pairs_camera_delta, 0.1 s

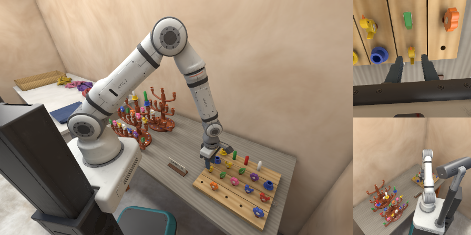R 164 225 766, 8 84 53, -64 45 -62, 34. Base. Camera 667, -8 -85 -53

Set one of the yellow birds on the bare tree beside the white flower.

position x=+3 y=+20 z=+13 rotation rx=+0.0 ry=+0.1 rz=-0.1 | base forward=+0 left=+0 turn_left=+0.0
